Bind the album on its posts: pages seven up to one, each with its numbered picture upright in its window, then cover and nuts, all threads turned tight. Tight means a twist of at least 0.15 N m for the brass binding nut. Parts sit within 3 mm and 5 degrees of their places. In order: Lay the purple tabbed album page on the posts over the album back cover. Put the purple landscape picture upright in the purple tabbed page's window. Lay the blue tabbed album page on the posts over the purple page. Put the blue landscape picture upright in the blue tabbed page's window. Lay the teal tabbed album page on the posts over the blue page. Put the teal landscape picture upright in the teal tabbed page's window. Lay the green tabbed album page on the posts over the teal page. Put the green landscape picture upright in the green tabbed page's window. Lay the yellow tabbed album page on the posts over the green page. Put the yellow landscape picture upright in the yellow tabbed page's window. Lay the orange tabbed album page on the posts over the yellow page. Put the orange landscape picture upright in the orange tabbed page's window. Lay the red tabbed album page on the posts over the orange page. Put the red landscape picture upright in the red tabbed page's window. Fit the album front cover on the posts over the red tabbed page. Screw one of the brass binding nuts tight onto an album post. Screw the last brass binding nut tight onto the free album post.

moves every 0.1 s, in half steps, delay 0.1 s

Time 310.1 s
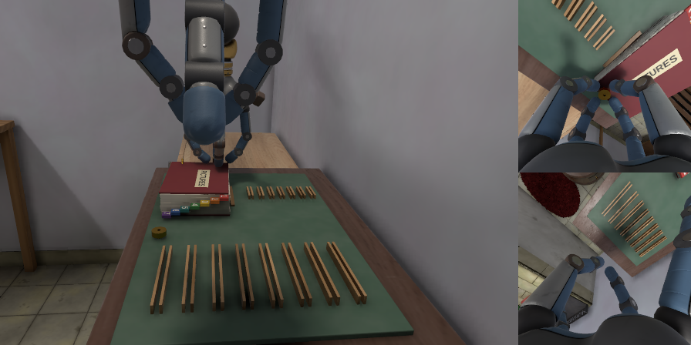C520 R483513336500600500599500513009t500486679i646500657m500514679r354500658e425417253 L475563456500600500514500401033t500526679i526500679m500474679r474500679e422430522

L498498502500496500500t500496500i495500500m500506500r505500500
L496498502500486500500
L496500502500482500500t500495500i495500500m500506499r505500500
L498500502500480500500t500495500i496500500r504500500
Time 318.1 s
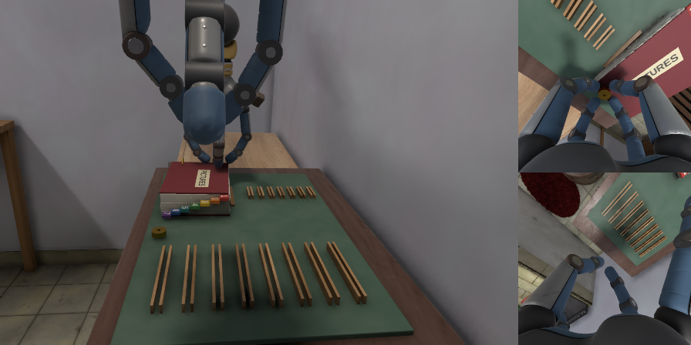C520 R483513336500600500599500513009t500486679i646500657m500514679r354500658e425417253 L475563457500600501516501401032t500525679i526500679m500474679r474500679e422429521

L498500500500478500500t500495500i496500500m500505500r504500500
Lt500496500i496500500m500505500r505500500
L498498502500528500500t500499500i499500500m500502500r501500500e505504494
L498500502500570500500t500497498i496500497m500506496r505500497
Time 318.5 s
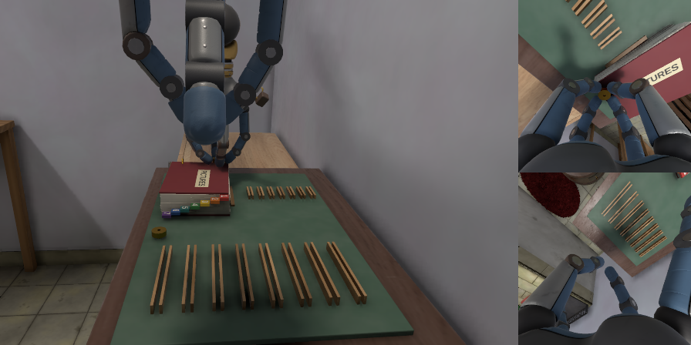C520 R484513336500600500599500513009t500486679i646500657m500514679r354500658e425417253 L475563457500600501517501401022t500520679i521500679m500479679r479500679e423429521

L498500500500590500500t500494496i492500495m500509494r508500495e502510500
L498498500500592500500t500493496i490500495m500511494r510500495e502506498
L498498500500592500500t500494497i492500496m501510495e502504498
L498496500500594502500
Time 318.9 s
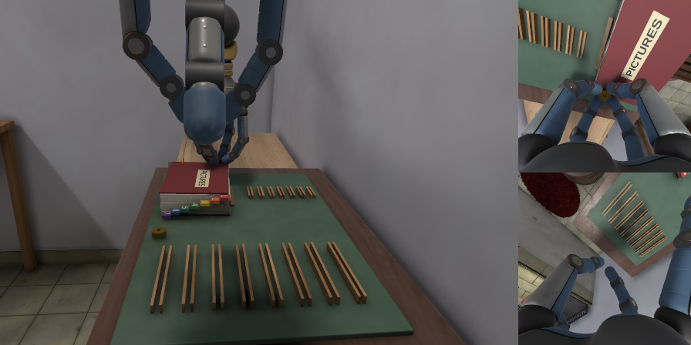C520 R484514336500600500599500513009t500486679i646500657m500514679r354500658e425417253 L475564457500600501450501414019t500519678i519500677m499481678r480501677e422430521

L498496500500594502500e502510500
L498498500500592500500e502504498
L498498500500592500500
L498496500500592500500e502506498
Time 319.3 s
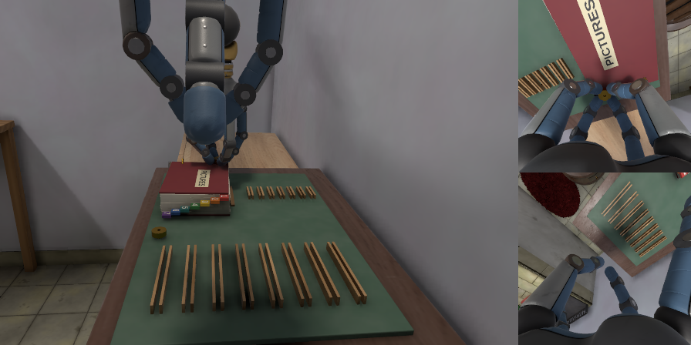C520 R483513336500600500599500513009t500486679i646500657m500514679r354500658e425417253 L475564457500600501405500468019t500519678i519500677m499481678r480501678e422431522

L498496500500592500500
L498498500500592500500e502504498
L498498500500592500500
L498496500500594500500e502506498
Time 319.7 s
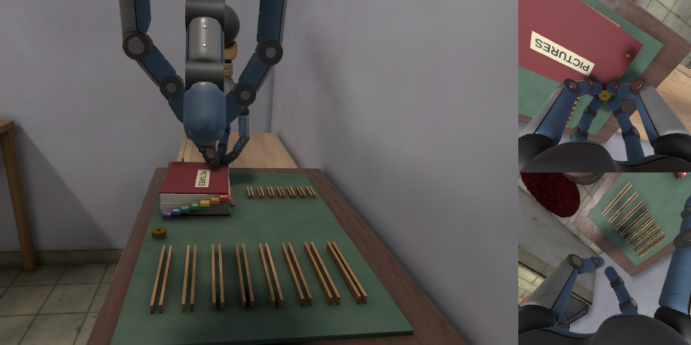C520 R484513336500600500599500513009t500486679i646500657m500514679r354500658e425417253 L475564457500600501407500537019t500519678i519500677m499481678r481501678e422431522

L498496500500594500500m502509496r508498496e502504498
L498498500500592500500
L498498500500592500500e502506498
L498496500500592500500
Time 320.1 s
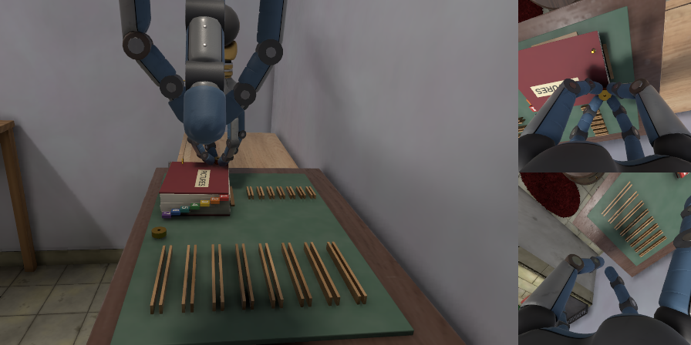C520 R484513336500600500599500513009t500486679i646500657m500514679r354500658e425417253 L475564457500600500454500589019t500519678i519500677m500481678r481500678e422431523

L498496500500592500500e505504494
L498498500500592500500
L498498500500594500500e502506498
L498498500500594500500
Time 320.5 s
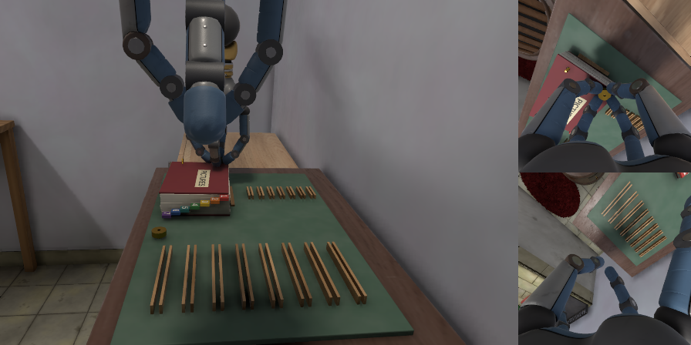C520 R484513336500600500599500513009t500486679i646500657m500514679r354500658e425417253 L475564457500600500523500597019t500519678i519500677m500481678r481500677e422432523

L498498500500592500500e505502494
L498498500500592500500
L498498500500592500500e502504498
L496498500500592500500
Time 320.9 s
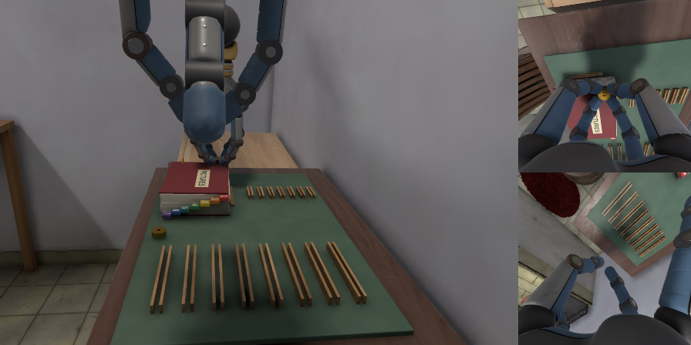C520 R484513336500600500599500513009t500486679i646500657m500514679r354500658e425417253 L475564457500600500581500559019t500519678i519500677m501481678r481500677e422432523

L496498500500592500500m500509495e502504498
L498498500500592500500
L498498500500592500500e502504498
L498496500500594500500
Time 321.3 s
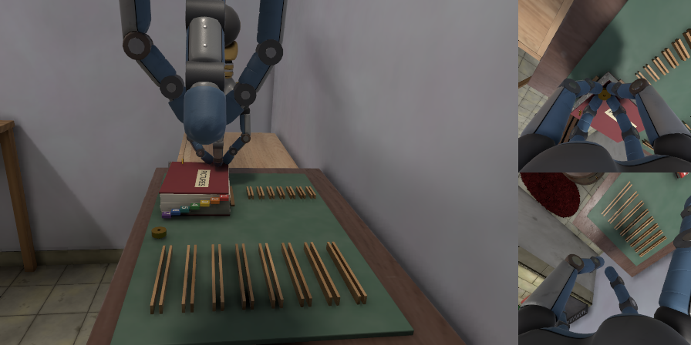C520 R484513336500600500599500513009t500486679i646500657m500514679r354500658e425417253 L475564457500600500600500492019t500519678i519500677m500481678r481500677e422432523

L498496500500594500500e502502498
L498498500500590500500
L498498500500560500500m500509495r508500496
L498496502500522500500
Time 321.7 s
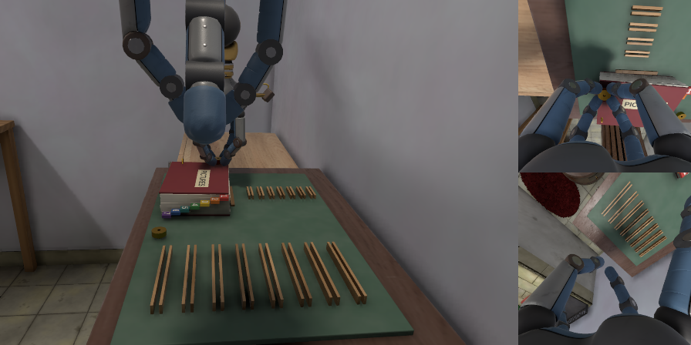C520 R484513336500600500599500513009t500486679i646500657m500514679r354500658e425417253 L475564457500600501577501436019t500519678i519500677m500480678r481500677e422433523

Lt500496497i494500497m500508496r506501496
Lt500497498i496500498m500506497r504500497
hold
hold
Lr505500498
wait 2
L498494502500512500500t500498499i498500499m500503498r503500498e502496496
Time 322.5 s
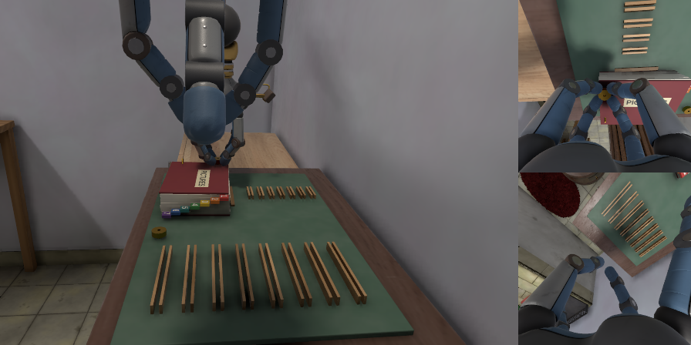C520 R484513336500600500599500513009t500486679i646500657m500514679r354500658e425417253 L475564457500600501576501435020t500519678i519500677m500480678r480500677e421433523

L498494502500516500500t500499500i499500500m500501500r501500500
L498494500500478498500t500501500i501500500m500499500r499500500
L496494500500432498500t500501500i502500500m501498500r499499500e502502498
L496494502498412500500t500502499i502500499m500498499r498500499e502502498
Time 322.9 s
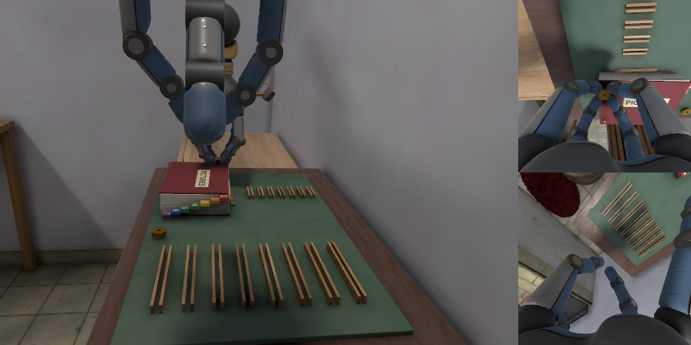C520 R484513336500600500599500513009t500486679i646500657m500514679r354500658e425417253 L475563457500600501586500450023t500521678i521500677m500479678r479500678e421431523

L498496502498408500500t500503500i503500500m500498500r497500500
L498498500500408500500i502500500m500498500r498500500e505504494
L498500500500408500500t500502501i502500501m500497501
L498498500500408500500t500502501i502500501r498500501e505502494
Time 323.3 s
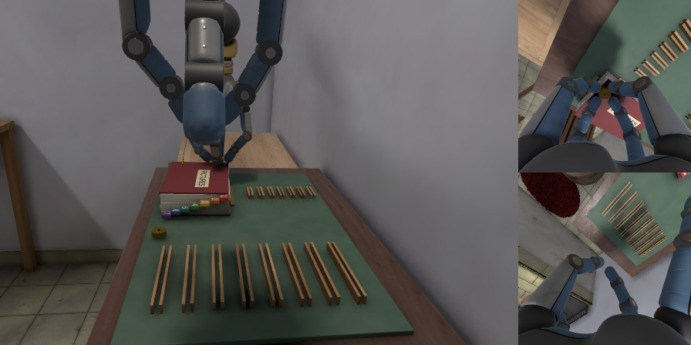C520 R484514336500600500599500513009t500486679i646500657m500514679r354500658e425417253 L475563457500600500598500518028t500524678i523500677m500476678r477500678e421431523

L496498502500408500500i502500501m500498500
L498498502500410500500t500502500i502500501m500498500r498500501e505502494
L498500500500410500500r498500501
L498498500500408500500t500501500e505502494
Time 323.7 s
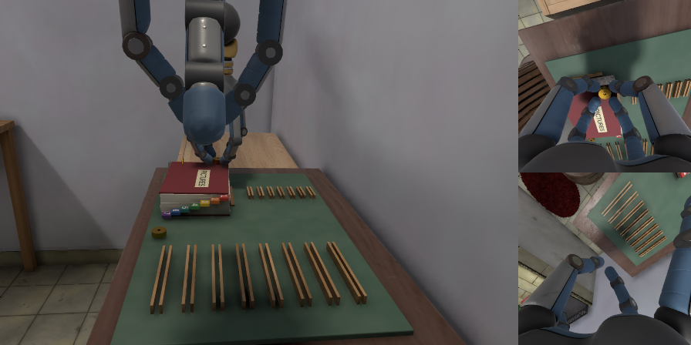C520 R483513336500600500599500513009t500486679i646500657m500514679r354500658e425417253 L475563457500600500564500577032t500526678i525500678m500474679r475500679e421431523

L498498500500408500500
L498498502500408500500e502504498
L496500502500408500500
L498498500500410500500e505500494
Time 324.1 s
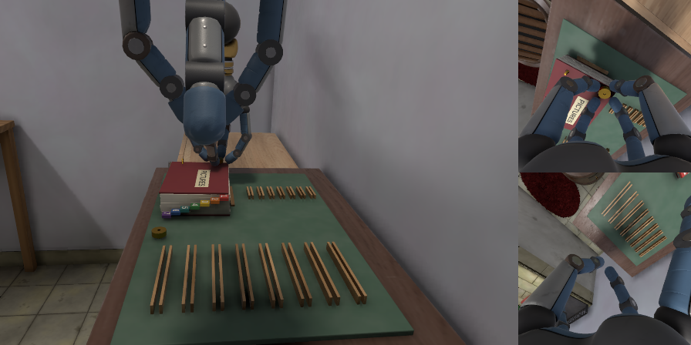C520 R484513336500600500599500513009t500486679i646500657m500514679r354500658e425417253 L475563457500600500498500600033t500526679i525500678m500474679r474500679e421430523

L498498500500410500500
L498498500500408500500e505502494
L496500500500408500500
L498498502500410500500e505502494
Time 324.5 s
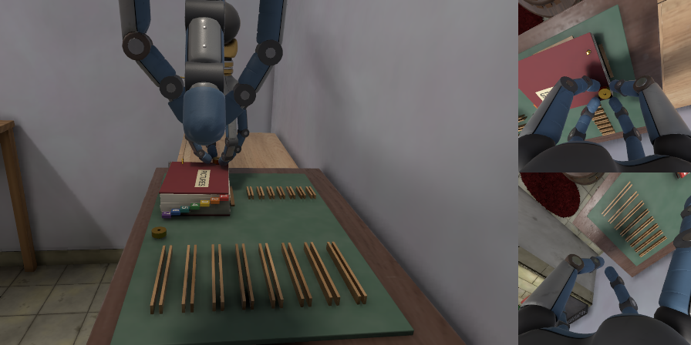C520 R484514336500600500599500513009t500486679i646500657m500514679r354500658e425417253 L475563457500600500434500575033t500526679i525500678m500474679r474500679e422430522

L498498502500410500500
L498498500500408500500e504506496
L498500500500408500500
L498500502500408498500e505502494
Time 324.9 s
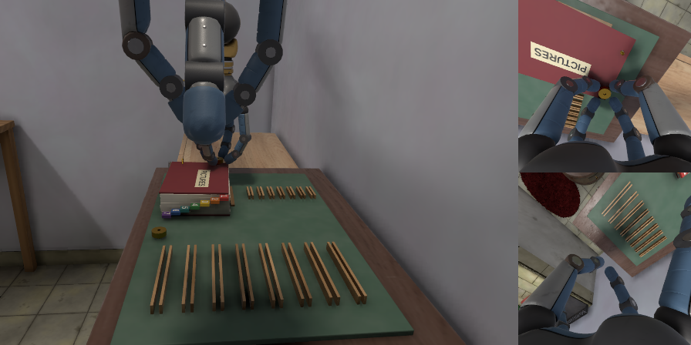C520 R484513336500600500599500513009t500486679i646500657m500514679r354500658e425417253 L475563457500600500401500515033t500526679i525500678m500474679r474500679e422430522

L498500502500408498500
L498498500500410500500e505500494
L496498502500410500500
L498498502500408500500e505502494
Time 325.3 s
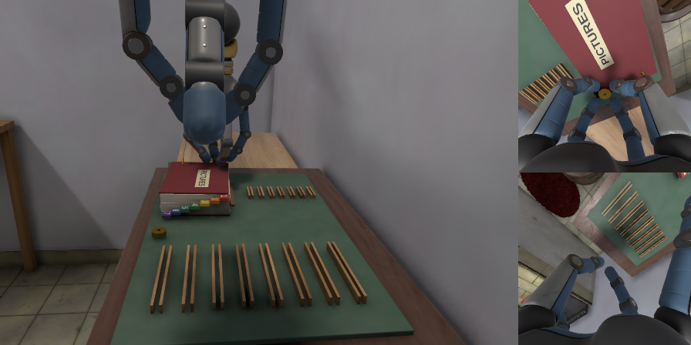C520 R484513336500600500599500513009t500486679i646500657m500514679r354500658e425417253 L475563457500600501415500448033t500526679i525500678m500474679r474500679e422429521

L498500500500408500500
L498500500500410498500e505502494
L498500502500410498500e505498492
L498498502500408500500
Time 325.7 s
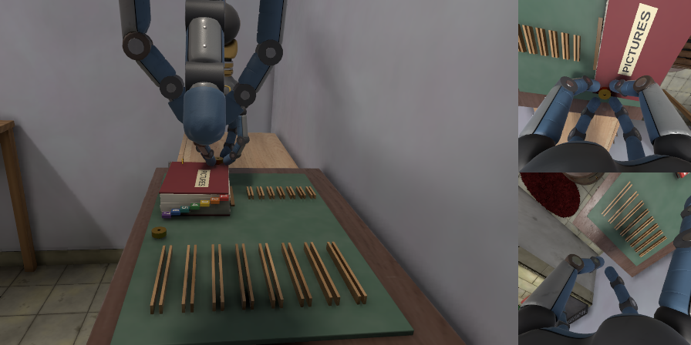C520 R484513336500600500599500513009t500486679i646500657m500514679r354500658e425417253 L475563457500600501469501405033t500526679i525500678m500474679r474500679e423428520

L496500500498410500500e505502494
L496500502500440498500
L498498502500478498500
hold
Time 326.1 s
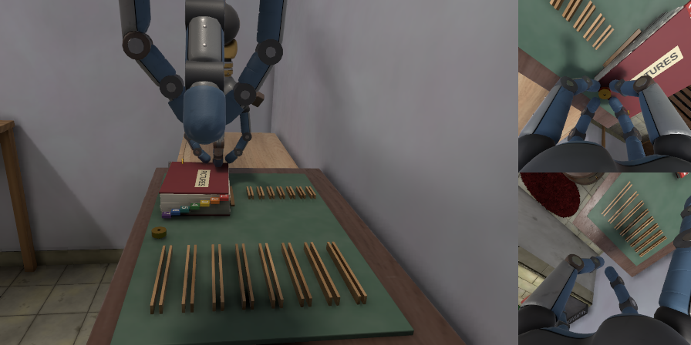C520 R484513336500600500599500513009t500486679i646500657m500514679r354500658e425417253 L475563457500600501513500401033t500526679i525500678m500474679r474500679e423427520

hold
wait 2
L498502500
hold
hold
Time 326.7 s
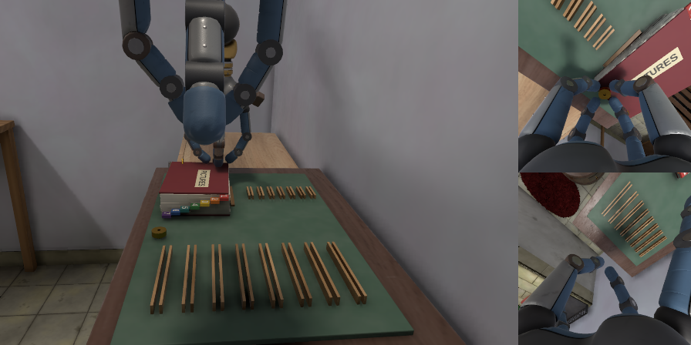C520 R484513336500600500599500513009t500486679i646500657m500514679r354500658e425417253 L475564457500600500513500401033t500526679i525500678m500474679r474500679e423427520

L496498502
hold
L498498502500498500500t500499500i499500500m500501500r502500500
L498500502500492500500t500496500i496500500m500504500r505500500
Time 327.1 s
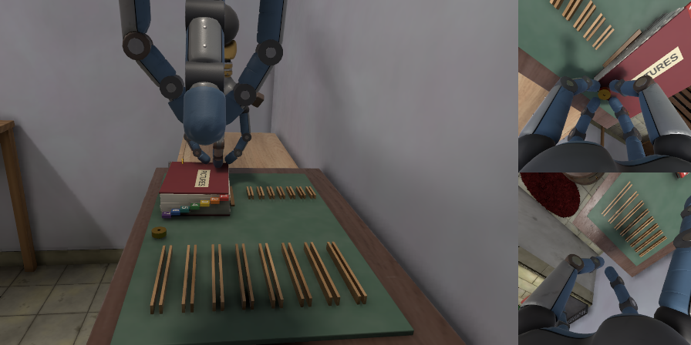C520 R484513336500600500599500513009t500486679i646500657m500514679r354500658e425417253 L474563457500600500513500401033t500526679i525500678m500474679r474500679e423427520

L498500500500484500500t500496500
L498500500500478500500t500496500i496500500m500505500r506500500
L498500500500480500500t500496500i496500500m500505500
L498500502500518500500t500498499i497500498m500503498r504500498e492530517
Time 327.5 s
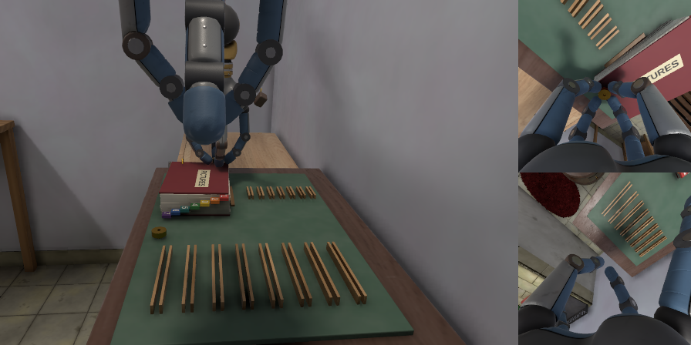C520 R484513336500600500599500513009t500486679i646500657m500514679r354500658e425417253 L475564457500600500526500403024t500521679i522500679m500478679r480500679e423428520

L498500502500564500500t500496498i493500496m500507496r508500496
L498500502500588500500t500494496i489500494m500511494r511500493
L498498500500592500500m501509496e502510500
L498498500500592500500i490501495r510499495
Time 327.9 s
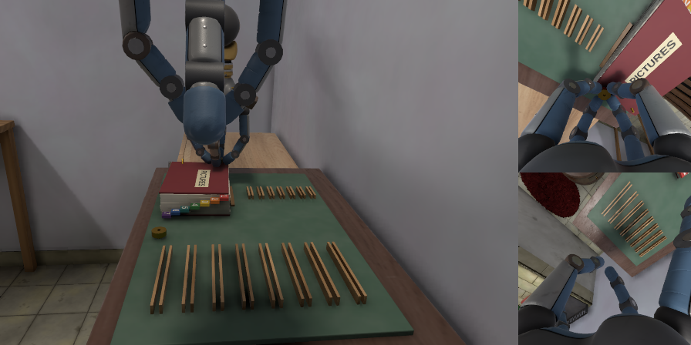C520 R484513336500600500599500513009t500486679i646500657m500514679r354500658e425417253 L474564457500600500478500402019t500519678i520500678m499481677r482501678e421432523

L498498500500592500500e502506498
L498496500500592500500r509498495e502500496
L498498500500594500500
L498498500500594500500e502504498
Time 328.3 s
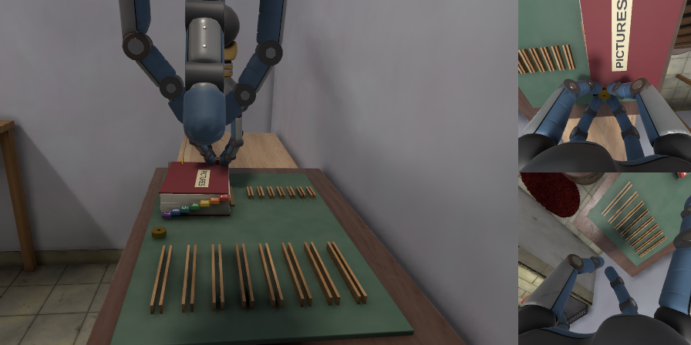C520 R484513336500600500599500513009t500486679i646500657m500514679r354500658e425417253 L475564457500600500420500440019t500519677i520500678m499481678r482501678e421432523

L498496500500592500500
L498498500500592500500e502504498
L498498500500592500500
L498496500500592500500e502504498
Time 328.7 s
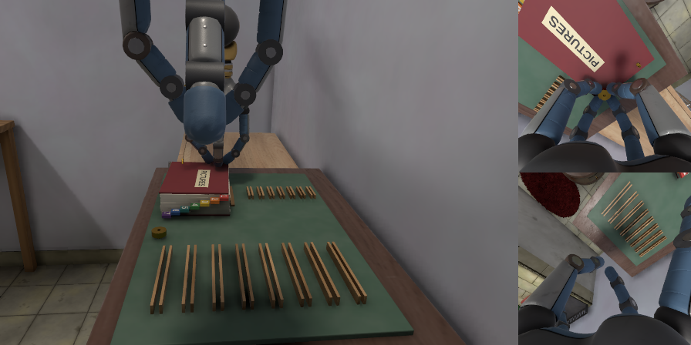C520 R484513336500600500599500513009t500486679i646500657m500514679r354500658e425417253 L475564457500600500400500507019t500519677i519500678m499481678r481501678e421432523

L498498500500592500500i491502495
L496498500500594500500e505502494
L496496500500594500500
L498498500502592500500e507504493
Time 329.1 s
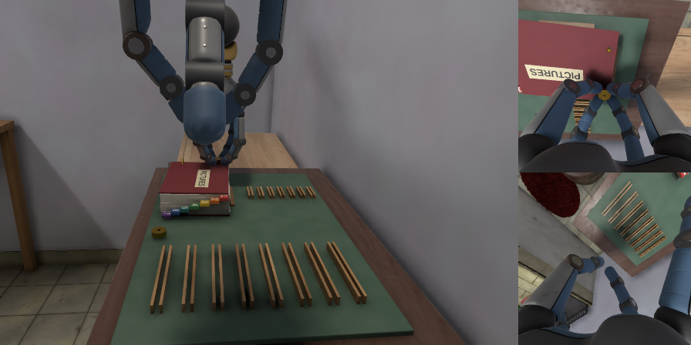C520 R484513336500600500599500513009t500486679i646500657m500514679r354500658e425417253 L475564457500600500429500571019t500519677i519500677m499481678r481501678e421432523

L498498500502592500500
L496496502500592500500e502506498
L496498502500592500500
L498498502500592500500e505504494
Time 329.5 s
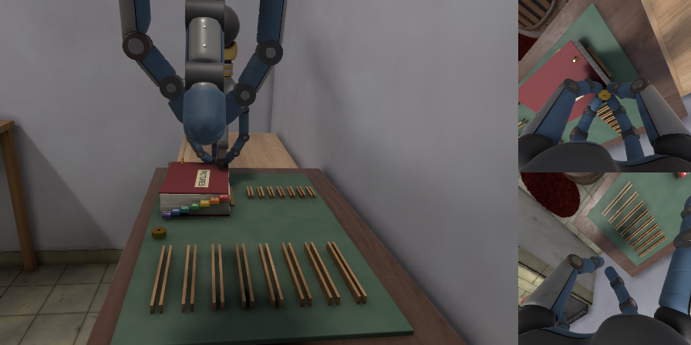C520 R484514336500600500599500513009t500486679i646500657m500514679r354500658e425417253 L475564457500600500492500600019t500519677i520500678m500481678r481501678e421433523

L498496502500592500500
L498498500500594500500e502504498
L498498500500594500500
L498498502502592500500e505500494
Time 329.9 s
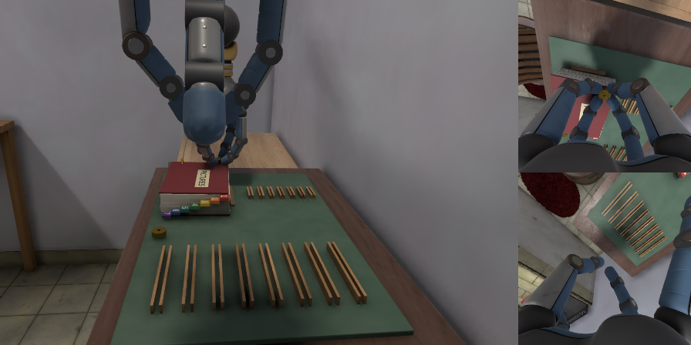C520 R484513336500600500599500513009t500486679i646500657m500514679r354500658e425417253 L475564457500600500560500580019t500519677i520500678m500481678r482501678e421433523

L498498502500592500500
L498498502500592500500t500494497i490503495e502504498
L498498502500592500500
L498498502500594500500e502502498
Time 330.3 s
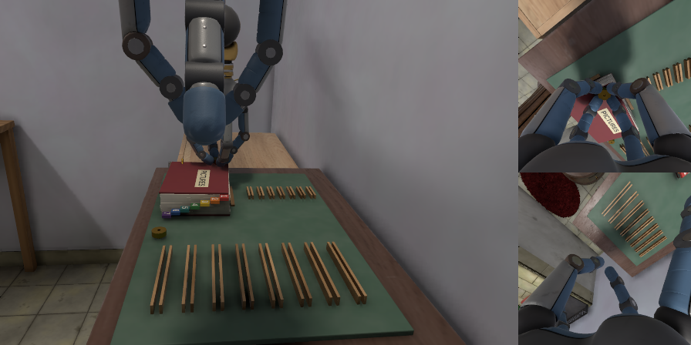C520 R484513336500600500599500513009t500486679i646500657m500514679r354500658e425417253 L475564457500600500597500522019t500519677i520500678m500481678r482501678e421433523

L498498502500592500500
L498498500500592500500e502502498
L498498502500592500500
L498498502500568500500e502504498
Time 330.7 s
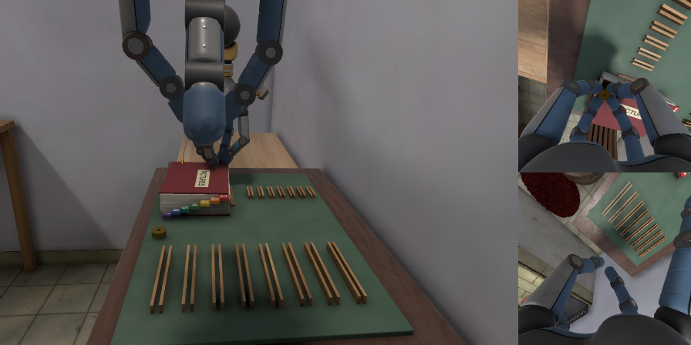C520 R484513336500600500599500513009t500486679i646500657m500514679r354500658e425417253 L475564457500600500588500453019t500519677i520501678m500481678r481501678e421433523

L498498502500530500500
hold
hold
L498496500500512498500t500496498i493501497m501505497r506498497
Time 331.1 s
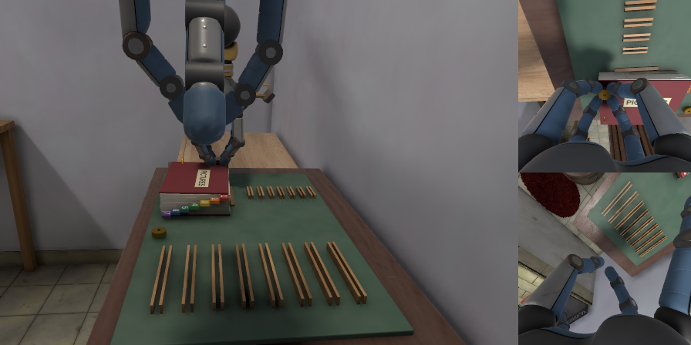C520 R484513336500600500599500513009t500486679i646500657m500514679r354500658e425417253 L475564457500600500576501435019t500519677i520501678m500481678r481501678e421433523

L498496500500516498500t500499499i498500499m500502499r502500499
L498496500500476500500t500501500i501500500m500499500r499500500e505502494
L498494502500430500500t500501500m500499500r499500500
L498494502500412500500t500502500i502500500m500498500r498500500e502504498
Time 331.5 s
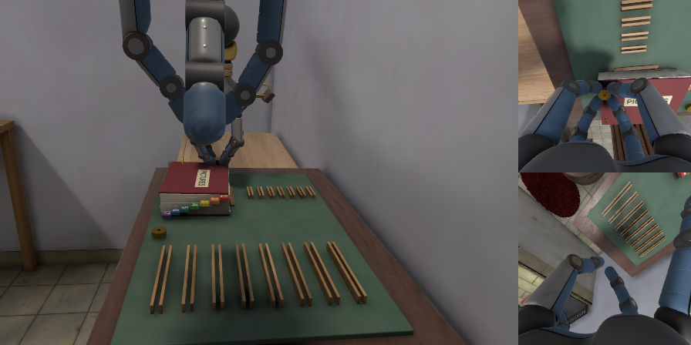C520 R484513336500600500599500513009t500486679i646500657m500514679r354500658e425417253 L475564457500600501582500443022t500521678i521501678m500479678r480500678e421432523

L498496500500410500500t500502500i502500500m500498500r498501500e502504498
L498498500500408500500t500502499i503500499m499498499r498501499e502504498
L496498502500408500500t500502500i502500500m500498500r497500500e505502494
L498498502500408498500i502500500m500497500
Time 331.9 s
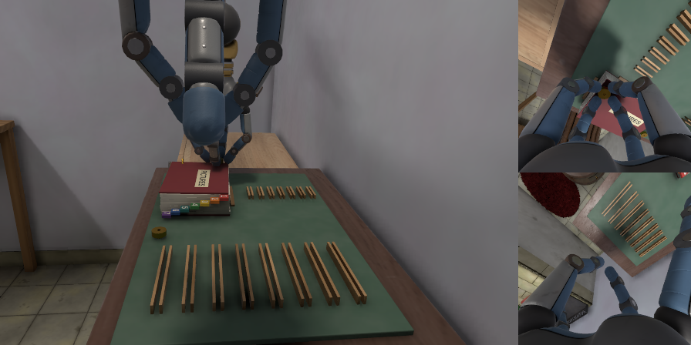C520 R483513336500600500599500513009t500486679i646500657m500514679r354500658e425417253 L475563457500600500600500510027t500523677i523501678m500477678r478501678e421432523

L498500500500408498500t500502501i502499501m500497501r497499501e502504498
L496500500500408500500t500502501
L498498500500410500500e502504498
L498498502500410500500e505500494
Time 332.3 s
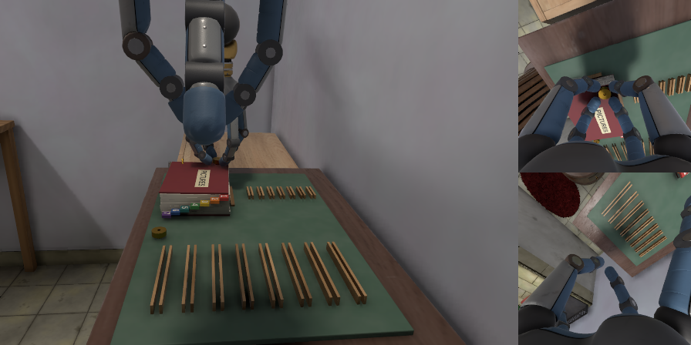C520 R484513336500600500599500513009t500486679i646500657m500514679r354500658e425417253 L475563457500600500570500572032t500525678i525500678m500475678r475500679e421432523

L498498502500408500500
L498498500500408500500e502504498
L498500500500408500500
L498498500500410500500e505502494
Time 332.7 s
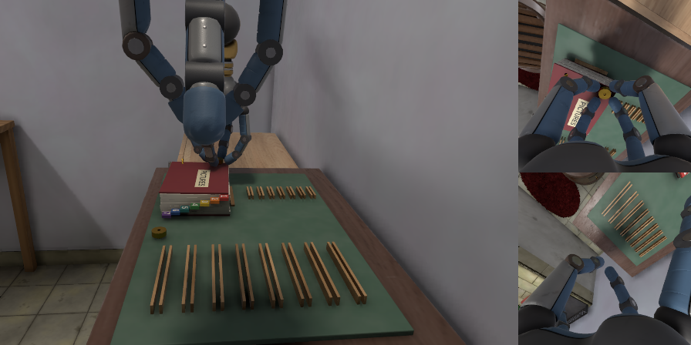C520 R484514336500600500599500513009t500486679i646500657m500514679r354500658e425417253 L475563457500600500507500600032t500526678i525500678m500474678r474500679e421432523

L498498502500410498500
L498498502500408498500e502504498
L496498500500408500500e502504498
L498498500500408500500e502504498
